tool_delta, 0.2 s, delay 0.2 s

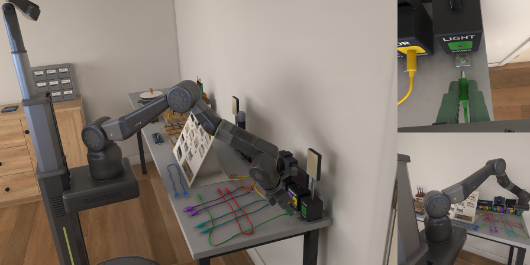R 277 771 1112, 46 88 13, 27 0 -96, 11. Base. Camera 1619, -3 37 93, 100 7 0

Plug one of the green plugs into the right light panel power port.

R523500513500503500489 B500500500
